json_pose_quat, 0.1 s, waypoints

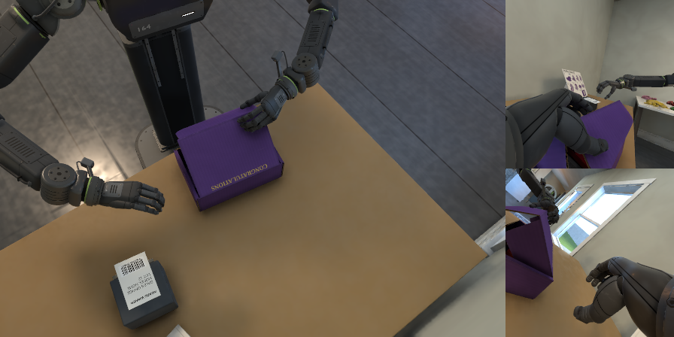R 507 -210 161, 30 44 -85, 36 77 53, 44, tips 13 11 104, 18 67 105, 3 68 105, -11 68 102, -23 70 92. L 377 89 173, -26 -83 -49, -82 46 -34, 54, tips 14 -8 105, 18 -72 106, 3 -75 105, -11 -77 102, -23 -74 92. Base. Camera 943 -167 1038, -42 21 -88, 44 90 1
{"right": {"position": [0.507, -0.210, 0.161], "rotation": [0.099, 0.222, 0.935, 0.260], "gripper": 0.044, "thumb": [0.013, 0.011, 0.104], "index": [0.018, 0.067, 0.105], "middle": [0.003, 0.068, 0.105], "ring": [-0.011, 0.068, 0.102], "little": [-0.023, 0.070, 0.092]}, "left": {"position": [0.377, 0.089, 0.173], "rotation": [0.339, 0.360, -0.784, 0.376], "gripper": 0.054, "thumb": [0.014, -0.008, 0.105], "index": [0.018, -0.072, 0.106], "middle": [0.003, -0.075, 0.105], "ring": [-0.011, -0.077, 0.102], "little": [-0.023, -0.074, 0.092]}, "base": [0.000, 0.000, 0.000]}

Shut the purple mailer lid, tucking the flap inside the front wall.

{"right": {"position": [0.508, -0.210, 0.161], "rotation": [0.099, 0.220, 0.936, 0.256], "gripper": 0.045, "middle": [0.003, 0.067, 0.105], "ring": [-0.010, 0.067, 0.102]}, "left": {"position": [0.371, 0.089, 0.165], "rotation": [0.304, 0.343, -0.798, 0.392], "gripper": 0.049, "thumb": [0.012, -0.010, 0.105], "index": [0.018, -0.071, 0.106], "middle": [0.003, -0.071, 0.105], "ring": [-0.011, -0.076, 0.102], "little": [-0.023, -0.075, 0.092]}}
